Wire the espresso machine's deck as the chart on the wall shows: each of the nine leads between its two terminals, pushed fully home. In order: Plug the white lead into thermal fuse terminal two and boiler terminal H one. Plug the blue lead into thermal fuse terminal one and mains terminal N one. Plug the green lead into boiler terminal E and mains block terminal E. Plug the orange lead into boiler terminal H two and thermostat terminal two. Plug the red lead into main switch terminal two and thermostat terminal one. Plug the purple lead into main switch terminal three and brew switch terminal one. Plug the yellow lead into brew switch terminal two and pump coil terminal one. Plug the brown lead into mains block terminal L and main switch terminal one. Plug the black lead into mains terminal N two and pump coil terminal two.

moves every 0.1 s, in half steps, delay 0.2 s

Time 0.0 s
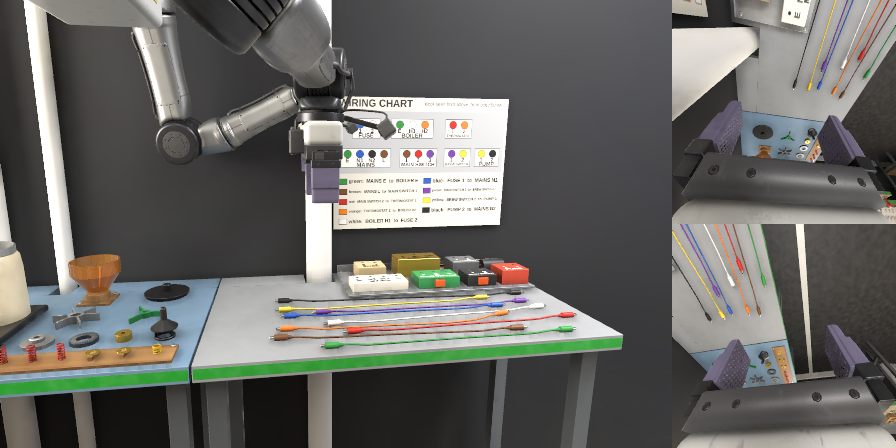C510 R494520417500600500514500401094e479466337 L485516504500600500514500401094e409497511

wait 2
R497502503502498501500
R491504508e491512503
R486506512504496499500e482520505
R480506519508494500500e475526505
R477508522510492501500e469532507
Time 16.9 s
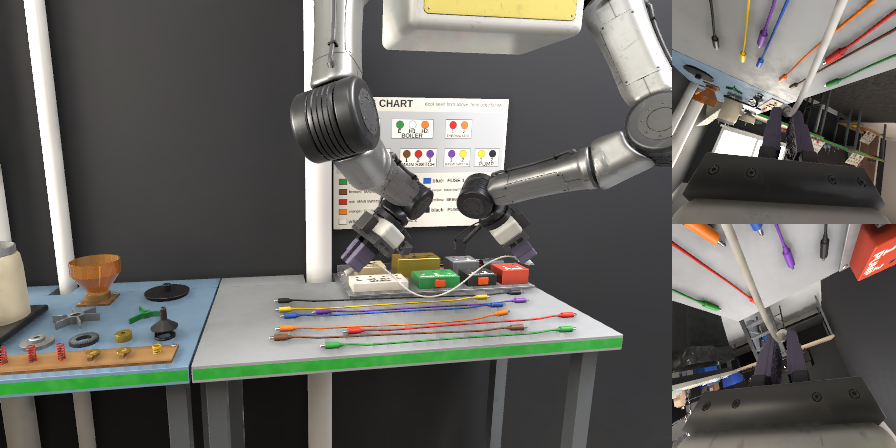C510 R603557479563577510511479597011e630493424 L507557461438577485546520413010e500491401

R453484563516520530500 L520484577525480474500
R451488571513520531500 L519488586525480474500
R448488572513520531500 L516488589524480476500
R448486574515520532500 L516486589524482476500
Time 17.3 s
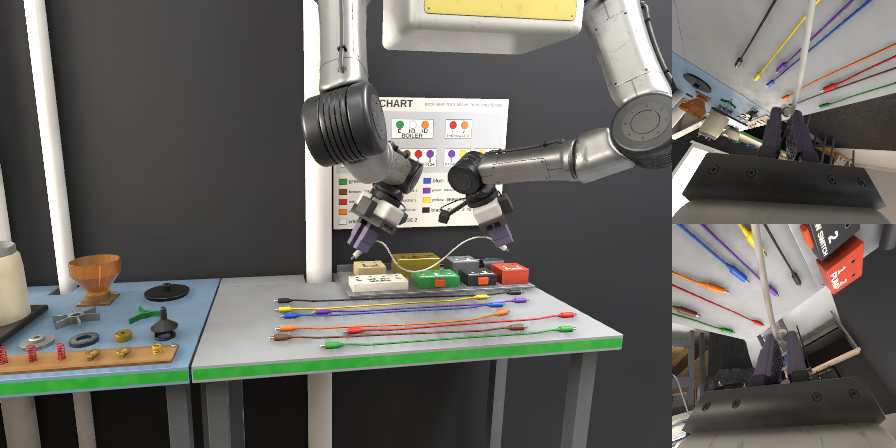C510 R594553489549587510529473592011e626494425 L511553474453588491560524423010e503493404

R447484576515520532500 L516484589524482476500
R449480576515520532500 L516480591524482476500
R450478579514520529500 L516478591524482476500
R450476579514520529500 L514476588524482478500
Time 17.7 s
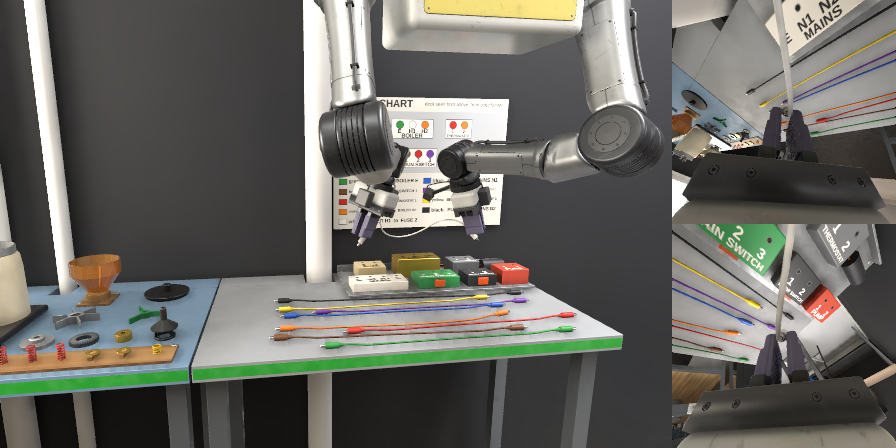C510 R582550507527595514550474582011e615499433 L515549495472596503575524439010e509499415

R451474577514518529500 L514474588522484477500
R453472577514518529500e465514544 L514474590522484477500
R453474577514518529500e488518557 L512476590522482477500e507518557
R454482574514520529500e492516554 L515486586524482478500e503514551
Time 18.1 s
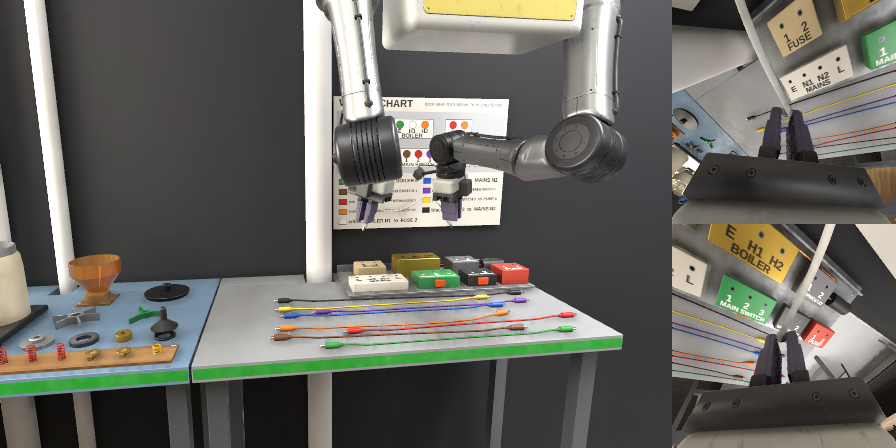C510 R573545521511597520565478573011e608501439 L518545512485598514585520451010e513502423

R454496567514520529500e485510541 L517504579524482476500
R458520554515520532500e500510534 L520532563524482476500
R462540542515520532500e514508523 L521554553524480476500
R468556528514518529500e510504509 L522574538522482476500
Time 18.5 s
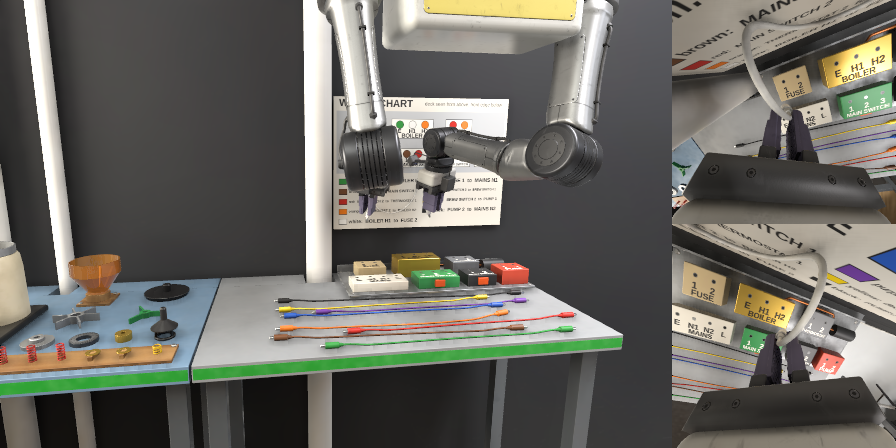C510 R562544538491595531580488559011e605505452 L521545531500595532594511467010e516505435

R472566516513516527500 L519582525521484479500
R483572501509512518500 L513582504514490488500
R496572486505506510500 L510574487506496494500
R501566477 L505568476503498497500
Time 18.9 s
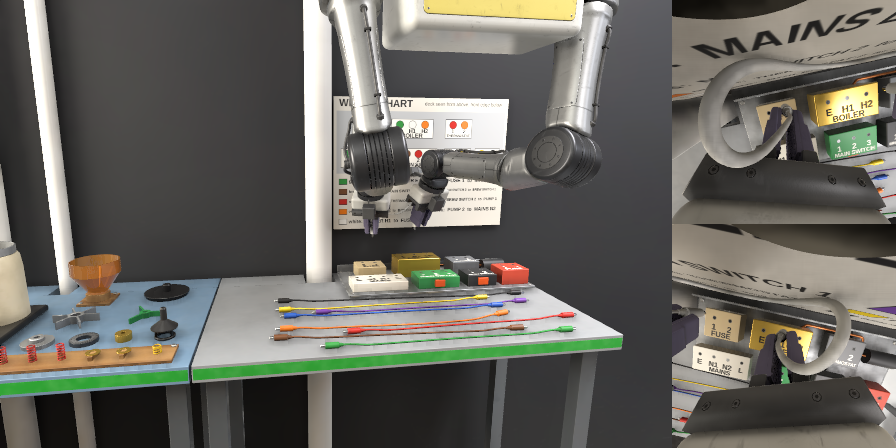C510 R556555542479589540587498549011e606505453 L525559537508589544598502479010e518505436

R503556476 L503556476
R502534486 L502534486
L501512496
hold
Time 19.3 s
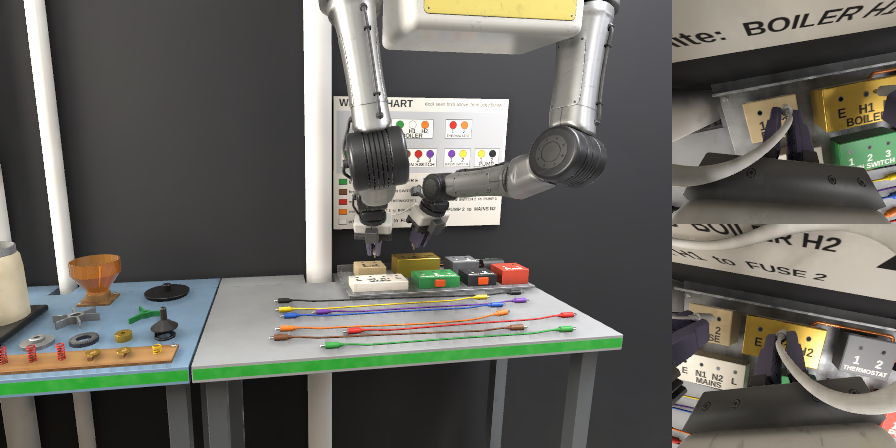C510 R556567538477588542588500548011e607505451 L526572533509588546598500480010e517505435

R500500500
hold
hold
hold
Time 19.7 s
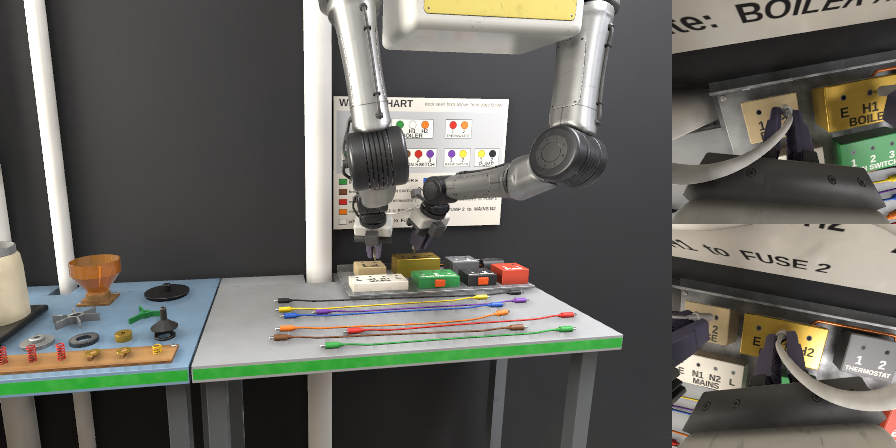C510 R556568538477588542588500548011e607505451 L526573533509588546598500480010e517505435

R501504498 L499504497
R499508496 L497508497
R501512496 L497512497
R501514498 L499514497
R503516499 L501516496
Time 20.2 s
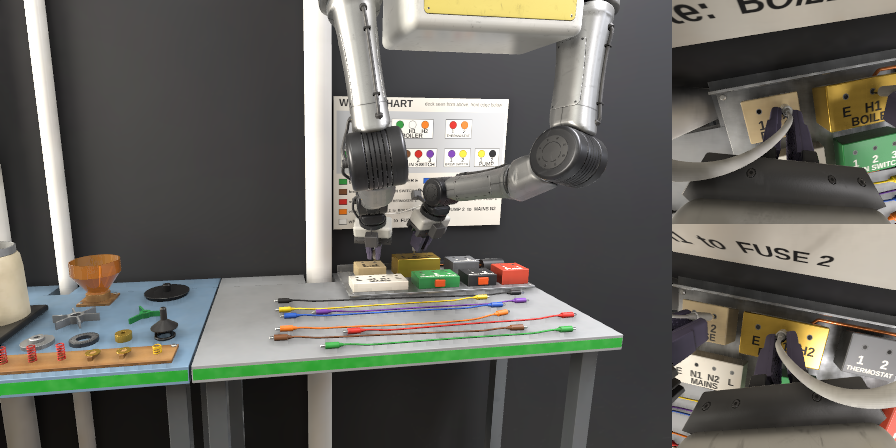C510 R556569538477588542588500548011e607505451 L526574533509588546598500480010e516505434

R504518495 L500518494
R504522493 L500520492
R504524493 L500522492
hold
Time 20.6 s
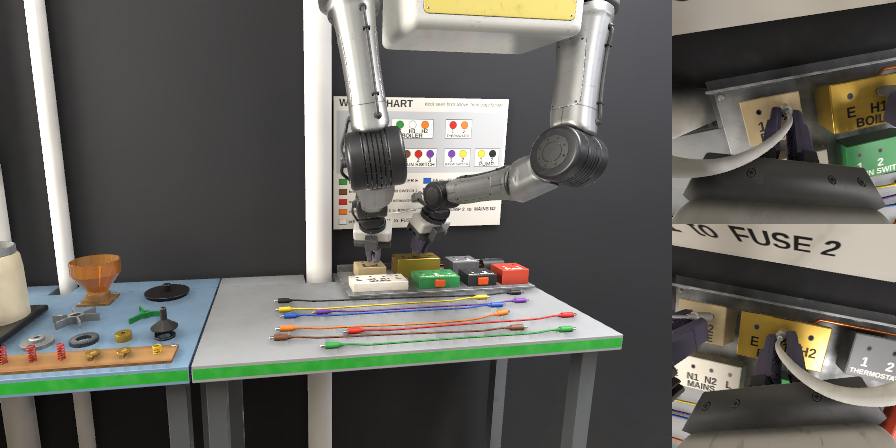C510 R556571538477587543588500548011e607505451 L526576533510587548598500480010e516505434

hold
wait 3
R501508496 L499506496
R501502498495500496510 L501502498496500501510
hold
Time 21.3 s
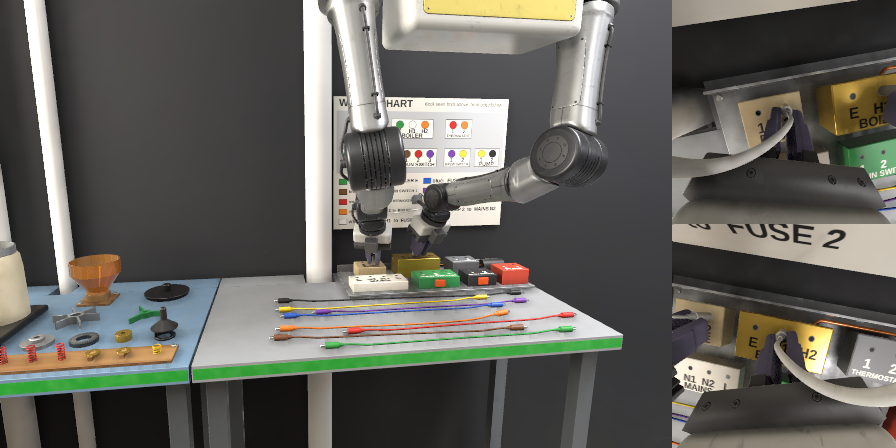C510 R556572538476587543588500548011e607505451 L526576533510587548598500480010e516505435

R501500498
R500500500
hold
L499500502
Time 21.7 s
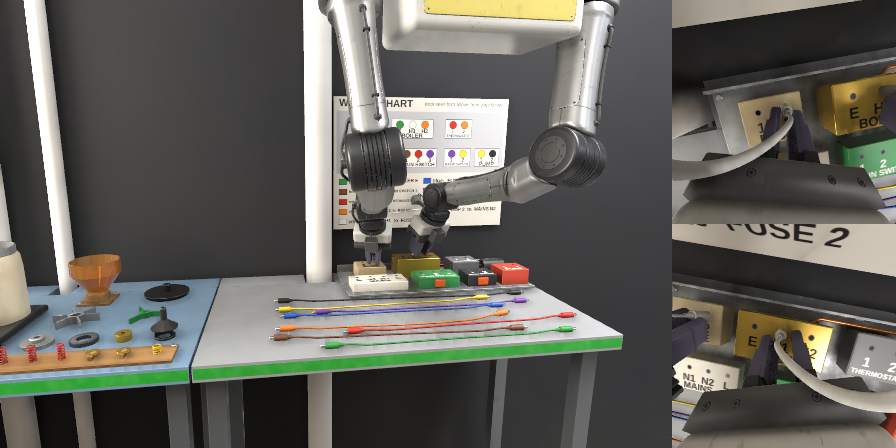C510 R557572537478588541588500548021e607505452 L526577532509588547598500480016e516506435

R501496498 L498494499
R505474489 L496474486
R512452474 L494452471497502501500
R521442454495496494500 L488442450494506506500
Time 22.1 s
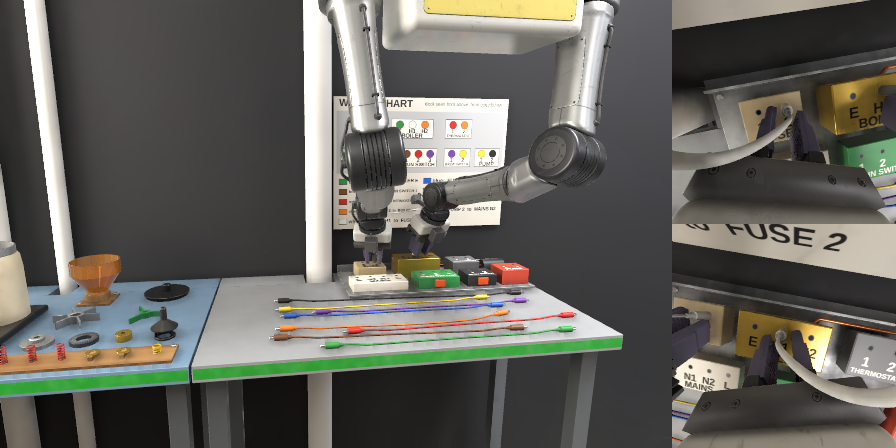C510 R557570537478588541588500548021e607505450 L525574532509588547598500480020e516505434

R526446443492490485505 L481444440490510512505
R524472445488486477500 L475470438484514518500
R522502448486482471500 L472496441478518523500
R521516454487480469500 L469510446475518526500
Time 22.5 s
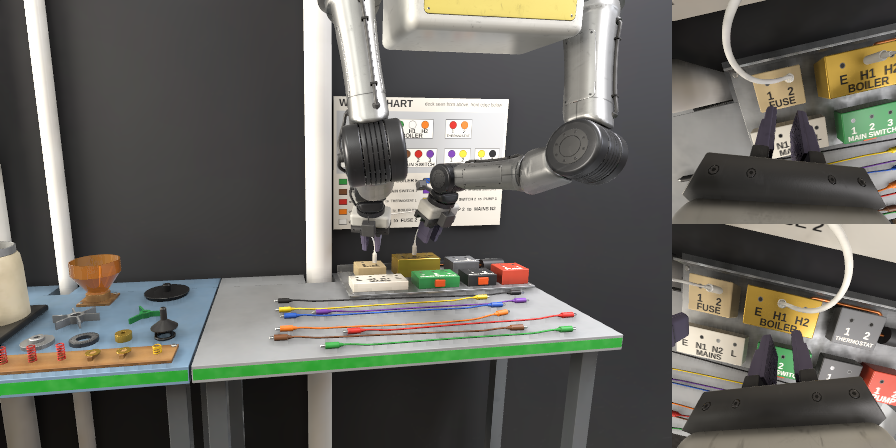C510 R561560526484592536585495553021e611502441 L522564520505592539596506474020e514502423

R521516452485480468500 L469510446475520526500
R523512453484482470500 L469508446478520524500
R524510455484482470500 L464506447478520524500e484494484
R526506458485480468500 L464502447475520526500
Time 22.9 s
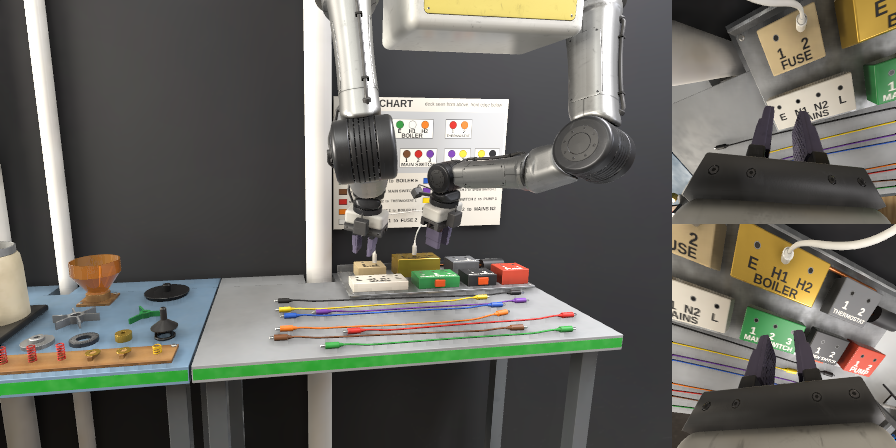C510 R565563517499597526575484564026e612502440 L516566510494597525590516460025e510501420

R526502458485480468500 L464498449475518526500
R525500460484480470500 L462494453476518524500
R527498460484480470500 L460494452476520524500
R528496465484482470500 L460490454478520524500
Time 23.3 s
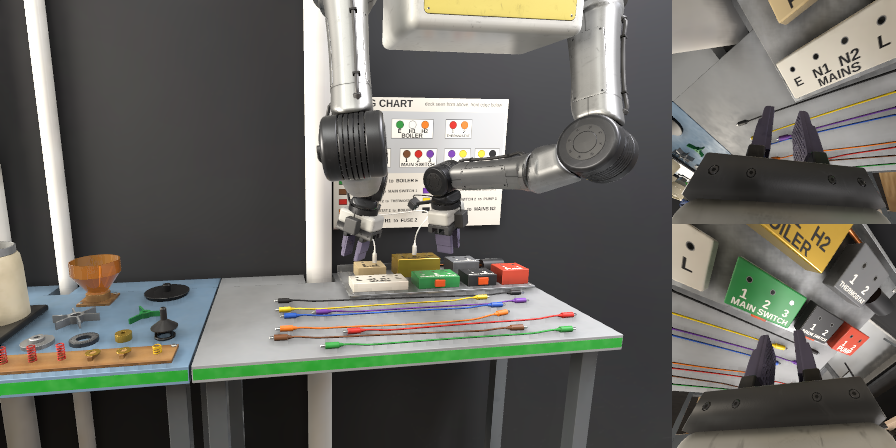C510 R571563507520597515558476578026e613501439 L508565498477597508579524443025e505500416

R528492465485482468500 L459488456477520526500
R525490466485480468500 L459486458475518526500
R525490468484480470500 L461486458475518526500
R526494470484482470500 L462490461476520524500
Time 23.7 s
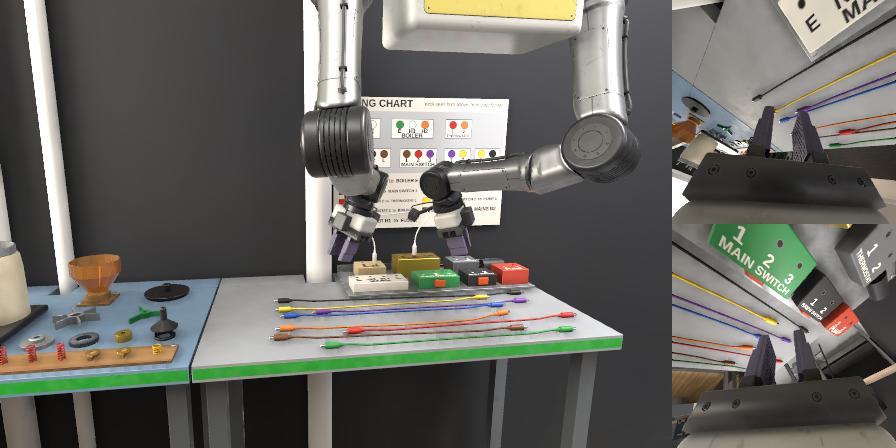C510 R577562501537592509543474586026e614501438 L500563489462592498566526430025e501498414

R527500468485482468500 L460496460478520524500
R526506470485480468500e488496492 L460504460477520526500
R526512470484480470500e471488478 L460510460475518526500
R522518469484482470500e469488480 L461518463475518526500
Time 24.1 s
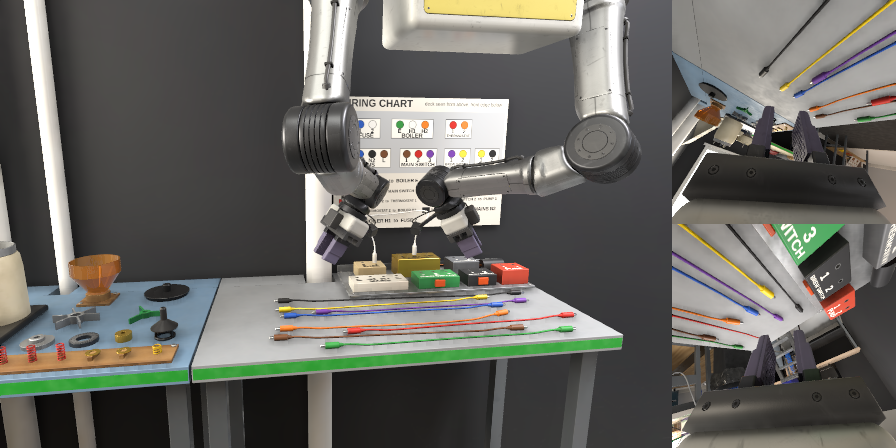C510 R583562493558581506522477595026e614501438 L491562480443581489548523416025e493497412

R522524469484480470500e482496497 L463524465478520524500
R522530471485480468500 L466530466478520524500
R521536473485482468500e484504510 L466534466476518524500
R518538474484482470500e472502508 L468538469476518524500
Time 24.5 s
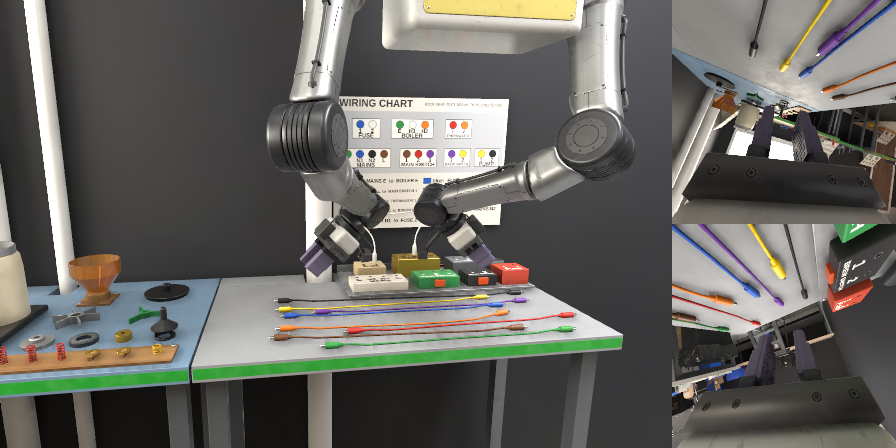C510 R588567487574567507504485599026e610500437 L483567472427567486532515407025e489496413

R514536475486482472500e477502514 L468536473478520524500
R511530478487482475500 L476532478481518521500
R509522486489486480500e494510527 L482524484484512516500
R504512493495494490500e500508519 L490514491491506508500
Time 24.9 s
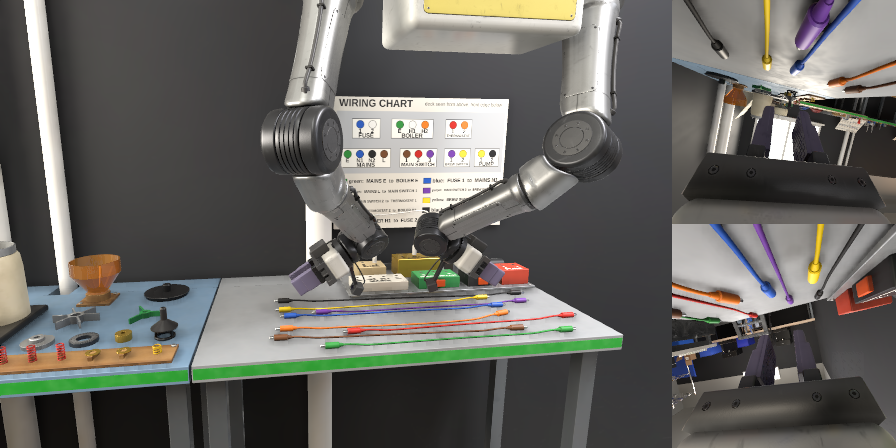C510 R591574482585551512488497599026e605501440 L476574466415551487517503402025e487498417

R503506499499498497500
L502500501500500500500
hold
hold
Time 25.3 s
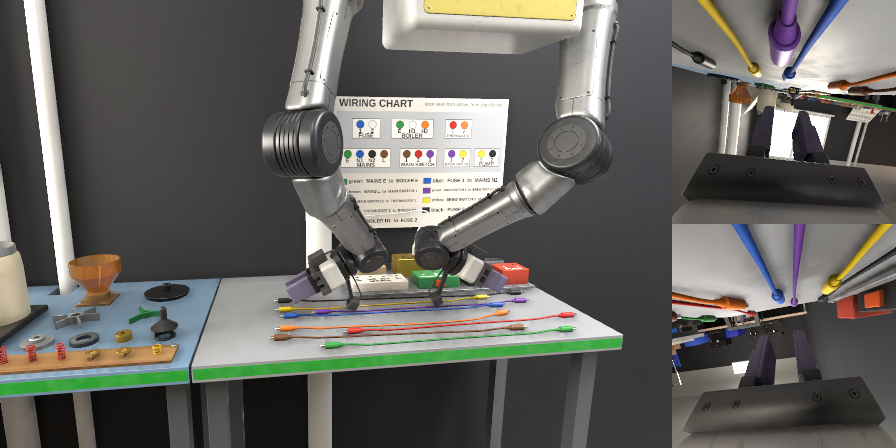C510 R592576481587547513485500599026e605502442 L475576465413547487515500401025e487499418

hold
R499524502500502500491 L499526504500500500491
R500548506e482512543 L498550506
R499550510500502500500e486516552 L500550508500502500500
R501536504e493512544 L501536504
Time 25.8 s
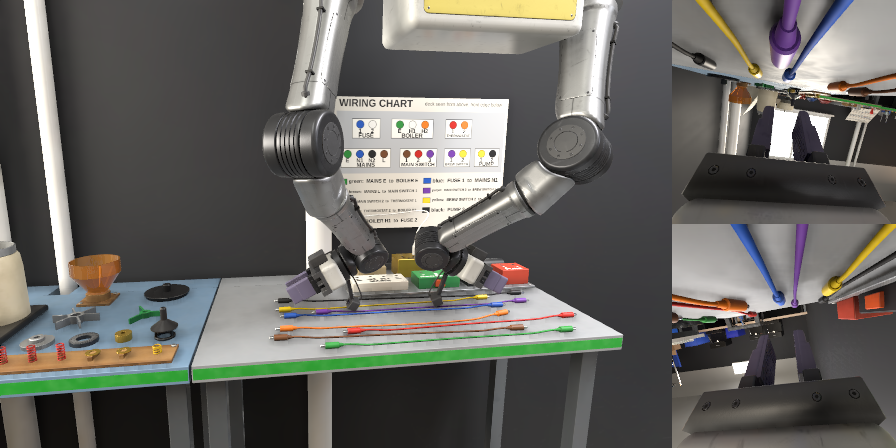C510 R592579481587547512486500599026e603503446 L475580465413547487515500401025e489501421

R501520498e497506524 L501520498
L500508500
hold
R500500500500500500483 L498502499499500502483
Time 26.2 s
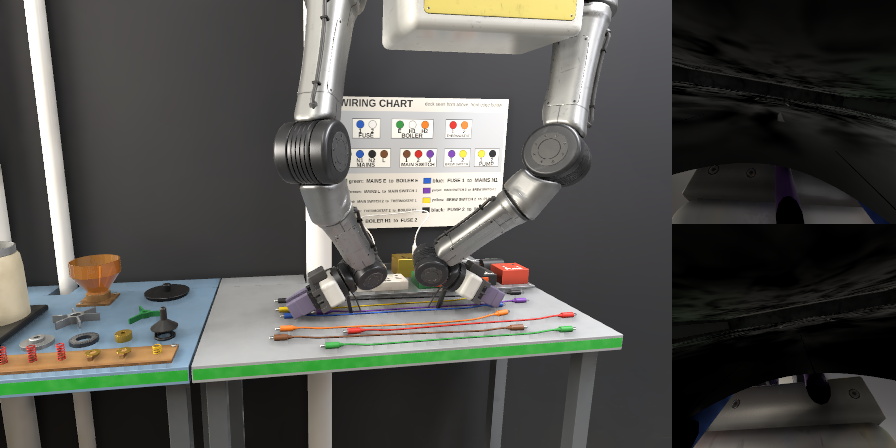C510 R592585482588547512487500599017e602505452 L475586466413547488514500401016e490502425

hold
hold
hold
hold
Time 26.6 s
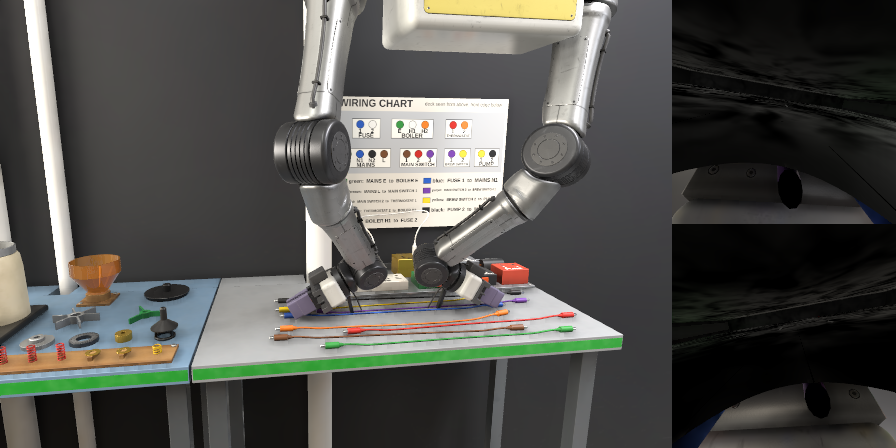C510 R592586482588547512487500599011e602505452 L476586466413548488513500401011e490502424

hold
R496476499503504505500 L499478497503496499500
R489450495505508512500 L501452496506492494500
R481432488509512519500 L507434492513488485500
R473428487513516525500e516472421 L511428491519484481500
R468424490516518528500e504468421 L514424494524480478500
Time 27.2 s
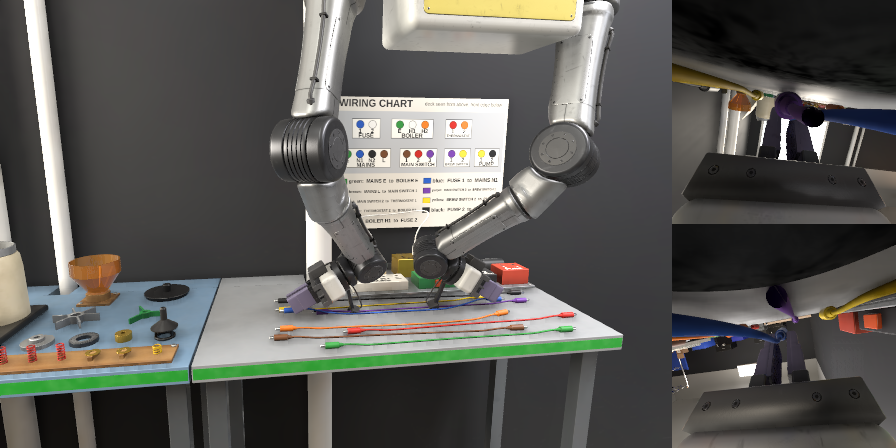C510 R590579481585552510491497600011e607503444 L476580466415551487517503402010e487499417

R465424491518520529500 L514426496524480476500
R460432500518520531500 L516432503522482476500
R455442511516520530500e499486477 L515440507522482476500
R449454524516520530500e498498499 L513450512524480476500
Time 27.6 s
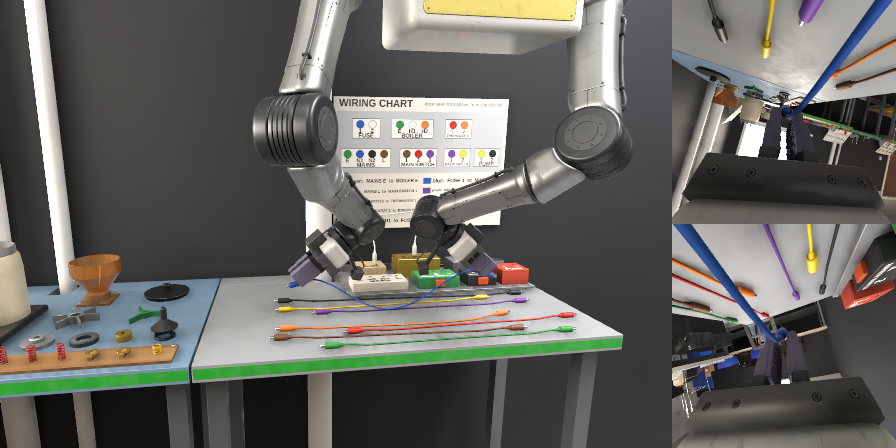C510 R584565479575566506504486599011e608498433 L479566465426565486530513406010e485493408

R445466535516520530500e498510518 L511462518524480476500
R440478544515520532500e492516531 L509474524522480476500
R437486554515520532500e489520543 L506484529522480476500
R433488559517520533500e485520548 L504488533522480476500
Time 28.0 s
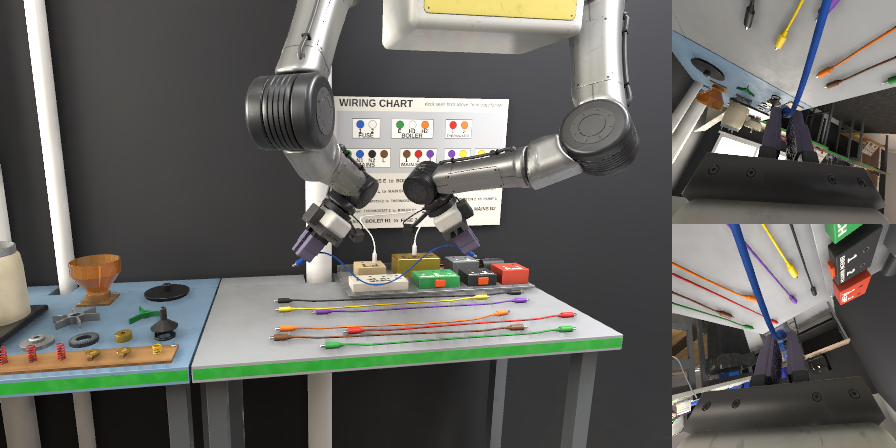C510 R574555483559580505522478595011e608497431 L481556467440579488546522414010e484488401

R432488563517520533500e484520552 L506488535524482476500
R434484565515520532500e485520556 L505486537524482476500
R434482565516518530500e485518560 L505484539522482476500
R433480567516518530500e485516560 L504482541522482476500
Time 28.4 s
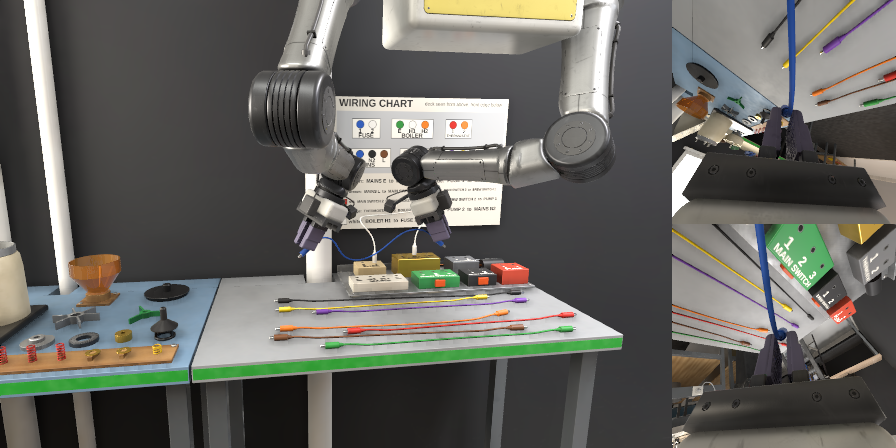C510 R560552495540591508541474587011e605501441 L483553474457590495562526426010e485487400

R435478568516518530500e487514563 L504480541522482477500
R437476568514518529500e487512563 L503480539521482479500
R439474569514518529500e488510565 L505480539521484479500
R437474566516518530500e491510568 L503478539519484479500
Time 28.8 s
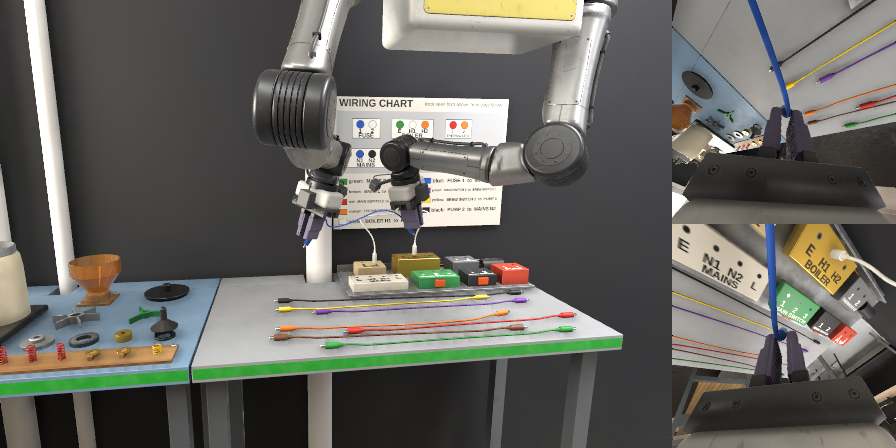C510 R544547511519597515560476576011e601505457 L484548483475596507577524441010e487488400

R439478563516518530500e489506555 L500476540519484479500
R445498550515518532500e493502536 L503480539519484479500
R451520531515520532500e507502525 L505486537521482479500
R461554505516520530500e518504502 L511508526522482477500
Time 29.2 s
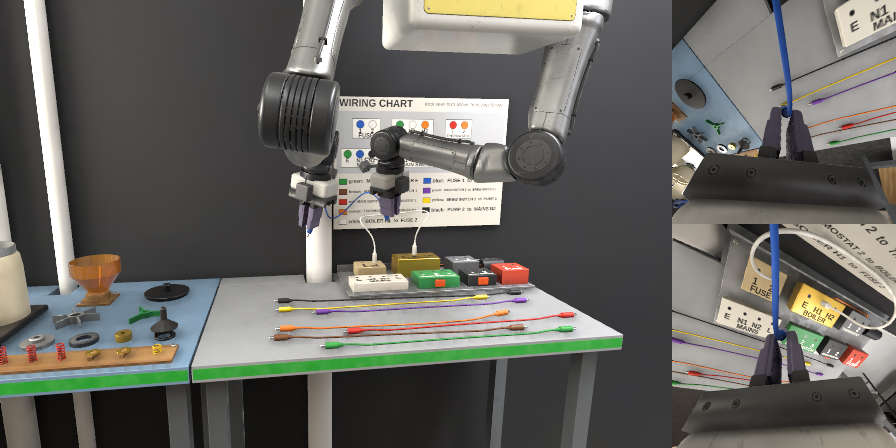C510 R533543524503597524572482566011e599507467 L484544490486598517585520452010e487489401

R469580484516518530500e517502478 L516534517522482476500
R475598471514516529500e516500469 L523564501522482476500
R483600474513514525500 L528582492524482476500
R490590497508508515500 L526582489521484479500
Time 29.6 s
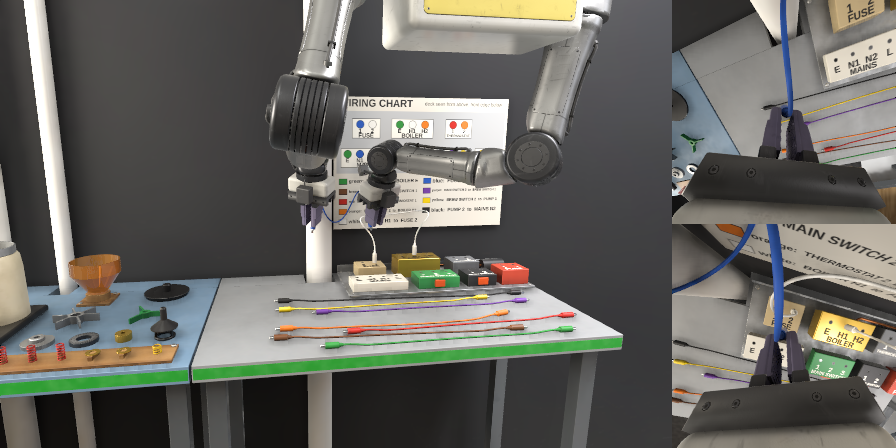C510 R524552526486593535584493554011e600507468 L486546497500595531593511466010e491490401

R494572519 L518564489516486484500
R493540542 L510536495
R494514546500500500500
R495500530 L501502498500500500500
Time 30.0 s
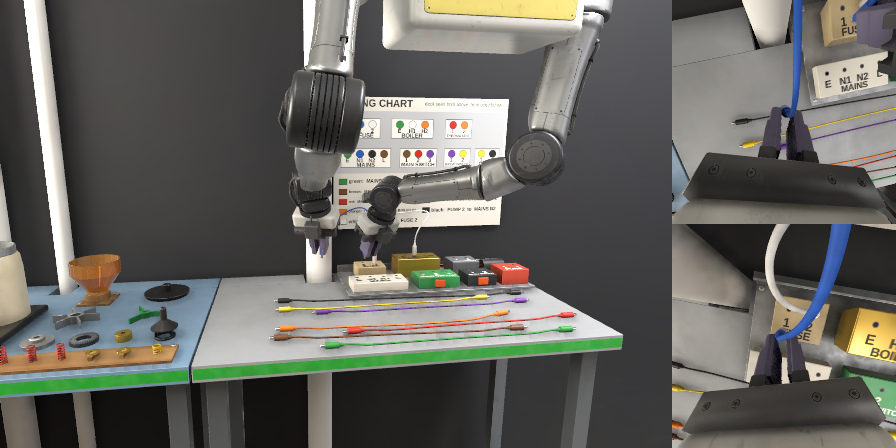C510 R521571526478588542588500547011e599507468 L491561495509589545598501479010e496489399

hold
hold
R502500501
hold
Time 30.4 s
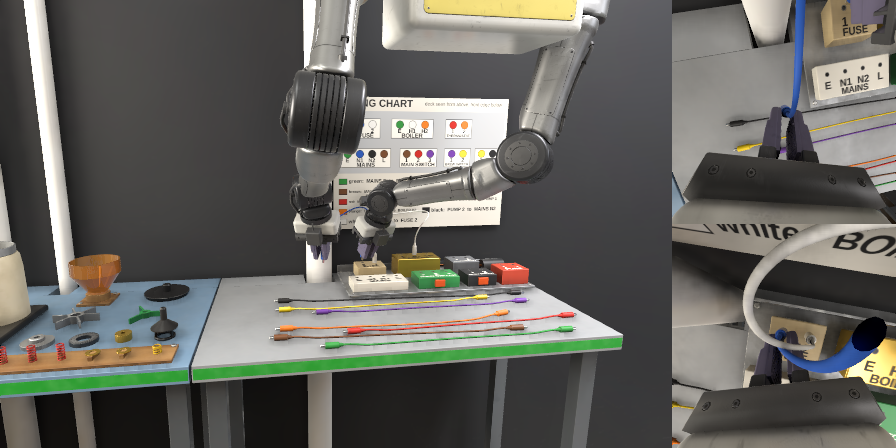C510 R520572532478588541588500547011e597506473 L492563495509588546598500480010e496489399

hold
hold
R500506500
R500512500
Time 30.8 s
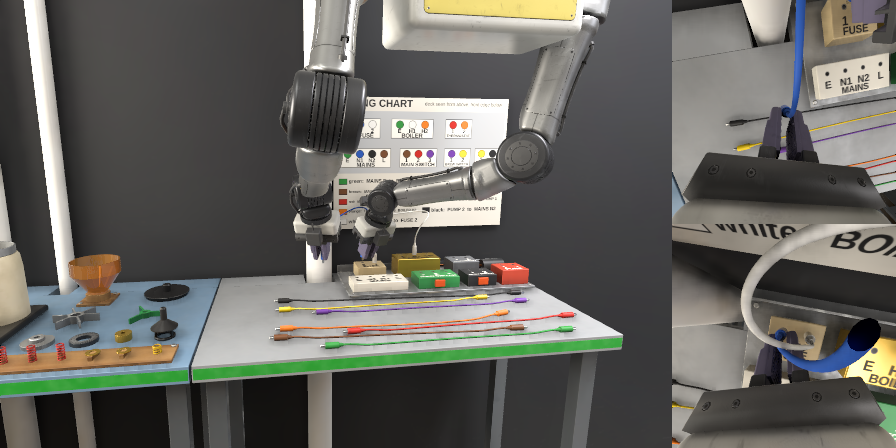C510 R520572532478588542588500547011e597506473 L492563495509588546598500480010e496489399

R500514500e502502513
R502514501e507502517
R503516499e507502517
R506520495e506500514
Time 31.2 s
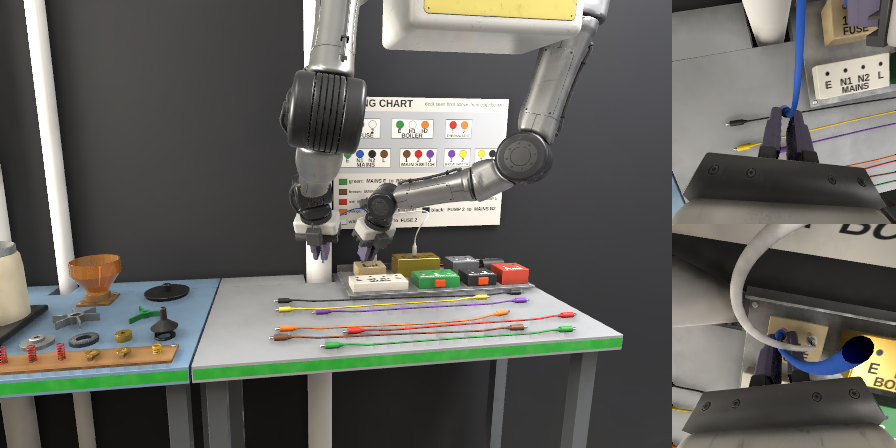C510 R520575532478588542588500547011e597506474 L492563494509588546598500480010e496489399

R506524495e503500511
R506524494
R506522494
R506516495
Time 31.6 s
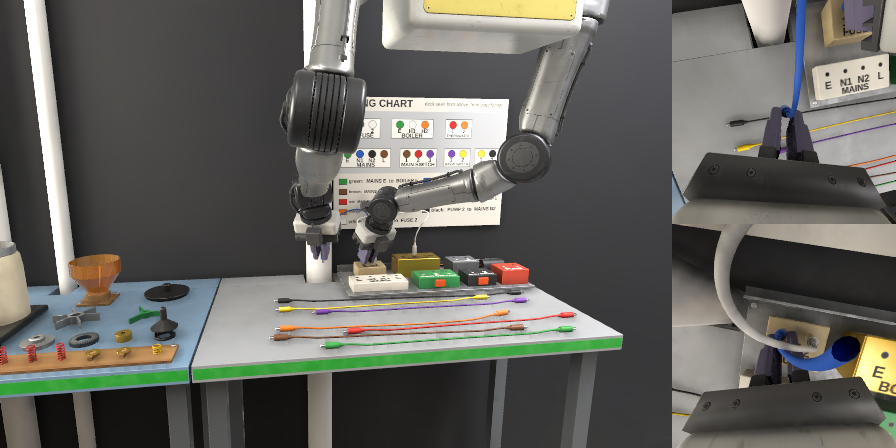C510 R520577532477587543588500547011e598507477 L491563495509588546598500480010e496489399

hold
hold
hold
hold
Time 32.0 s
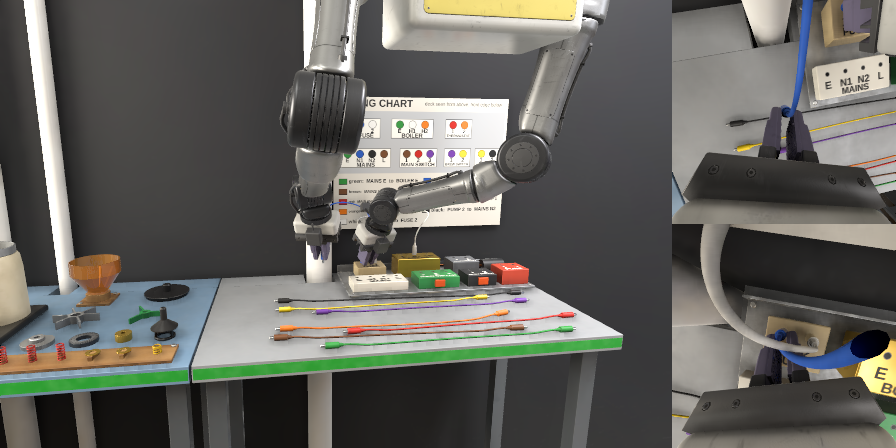C510 R520577532476587543588500547011e598507477 L492563495509588546598500480010e496489399

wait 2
R503510497
R501504498497500497510
R501502498
hold
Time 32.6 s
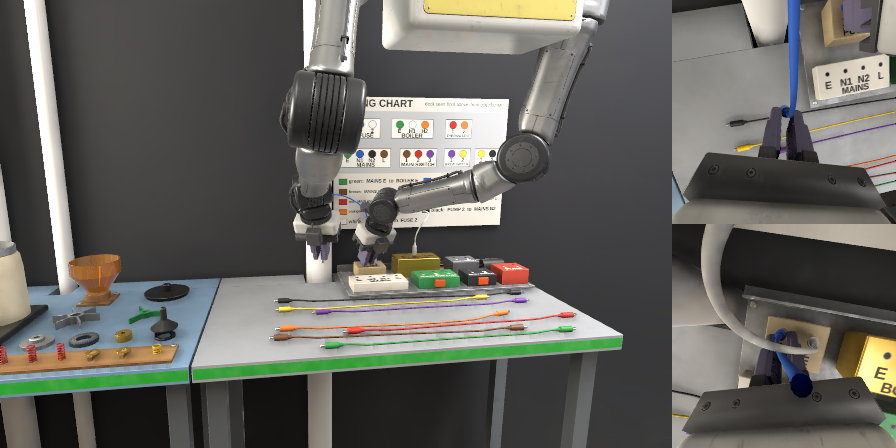C510 R520577532477587543588500547011e598507477 L492563495509588546598500480010e496489399

hold
hold
hold
R501496498
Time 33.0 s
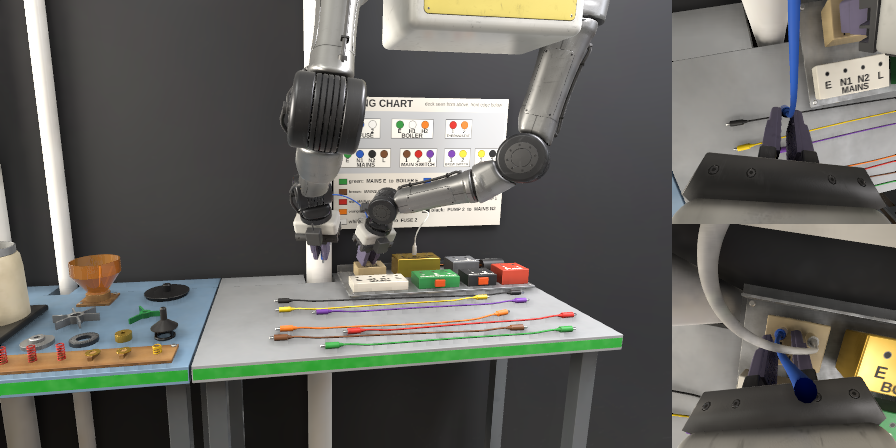C510 R520577532478588542588500547021e598507477 L492563495509588546598500480010e496489399

R505478489
R513456477 L504502501
R528438463 L526506504
R547434452 L551510510
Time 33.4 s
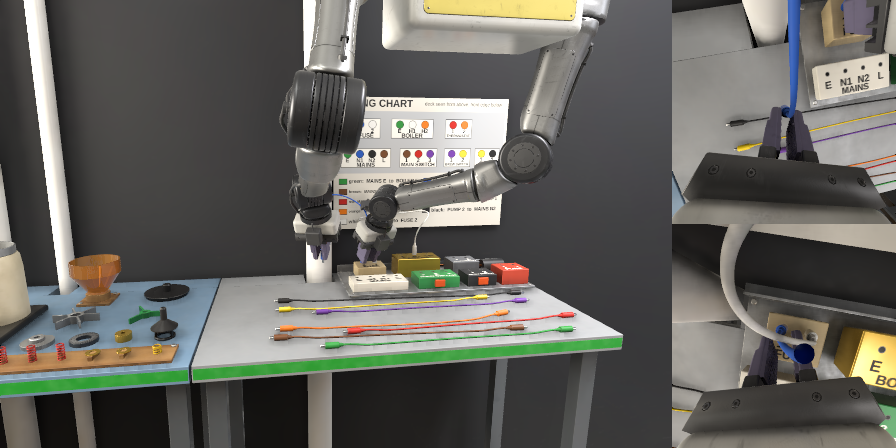C510 R521574530478588542588500547021e599507476 L491563495509588546598500480010e496489399

R569448446 L579514514
R582464444500500500500 L595516517
R589474444e593494450 L603518520
R589478444 L598520522
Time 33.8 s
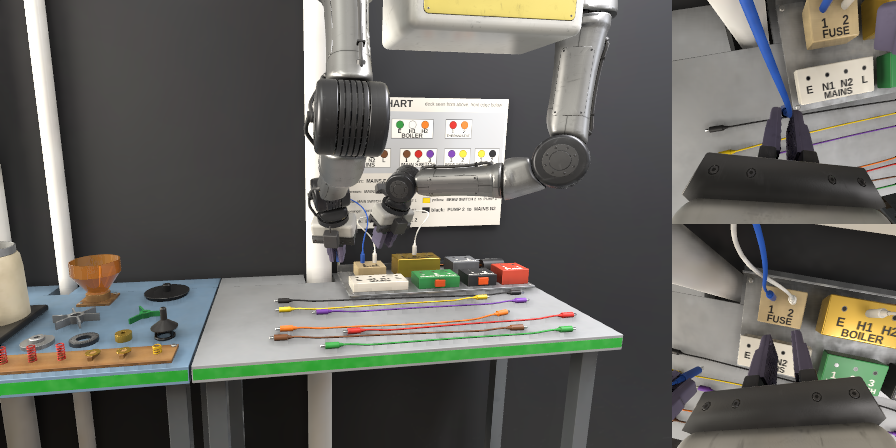C510 R534561519477588542588500548021e616508462 L506566497509588546598500480010e509491402

R589478444 L571536526
R586478445 L539548531
R571482453 L509536538
R555486465 L497514543e503522539
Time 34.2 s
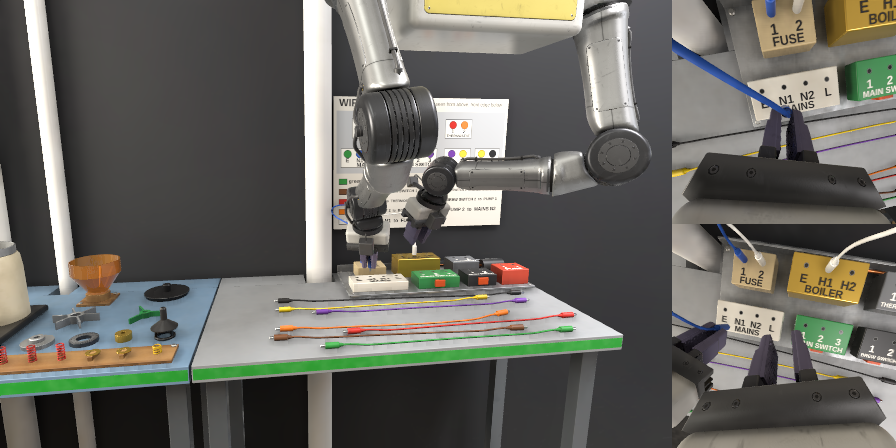C510 R551557508477588542588500548021e631506454 L521572502509588546598500480010e520493407

R531494480 L493504529e503512524
hold
hold
R498500499
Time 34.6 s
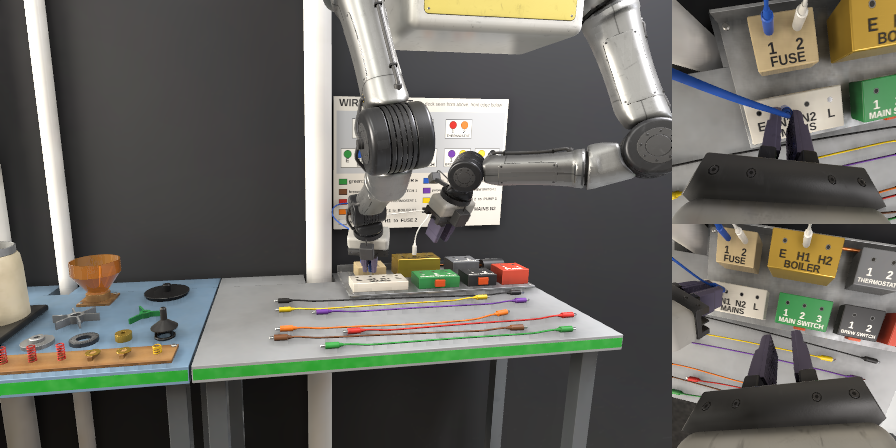C510 R560554502477588542588500548021e643501447 L521575509509588546598500480010e521497415

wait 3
L503502499
L503504499
L501508498
L499512497
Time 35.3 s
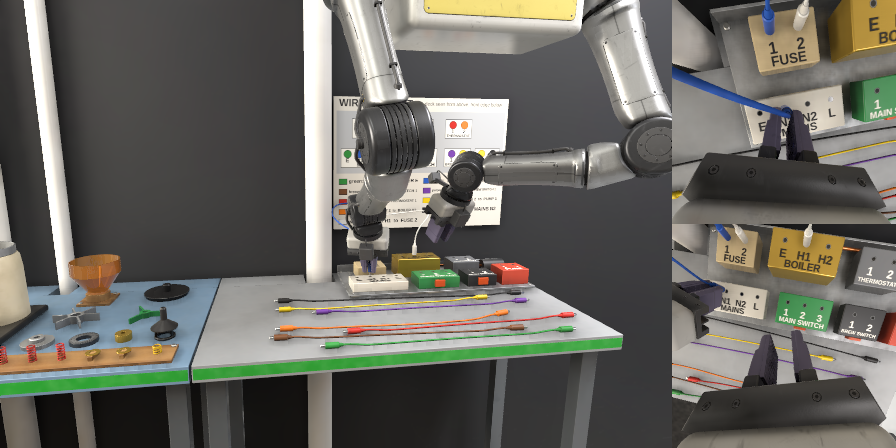C510 R560554502477588542588500548021e643501447 L521575509509588546598500480010e522497415

L499514496
L500516494
L500518492
L500518492
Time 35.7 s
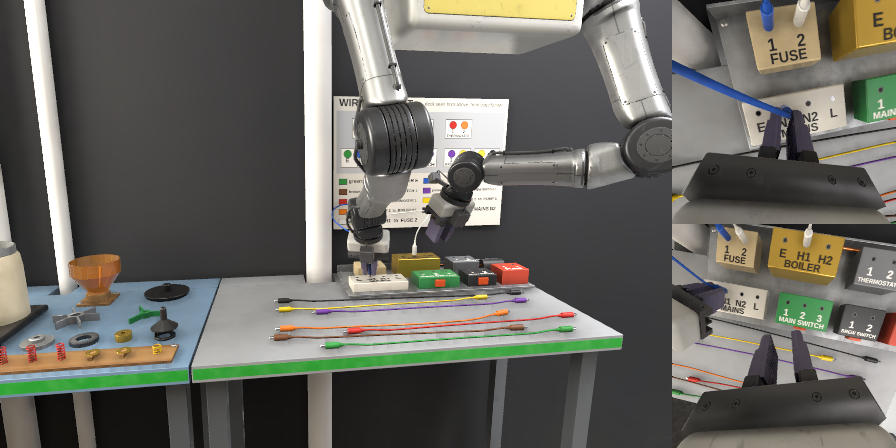C510 R560554502477588542588500548021e643501447 L521577508509588547598500480010e521497415

hold
L501512496
hold
hold
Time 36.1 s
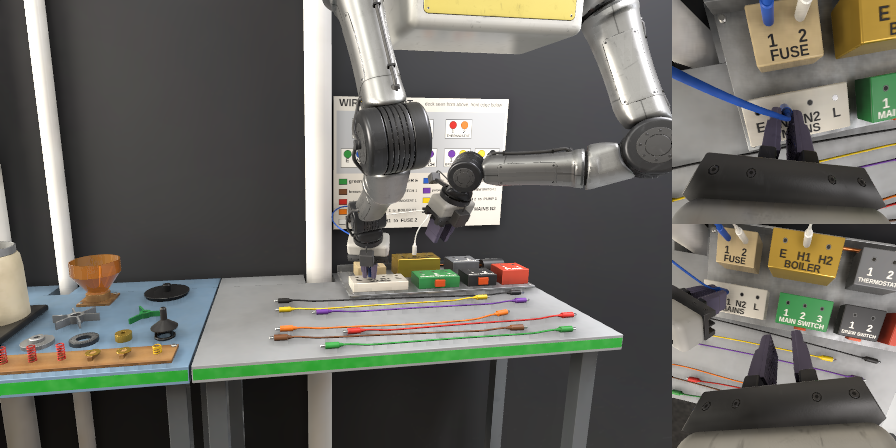C510 R560554502477588542588500548021e643501447 L521578508509588547598500480010e521497415

hold
L501506498
L501502498498500499510
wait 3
L499496497
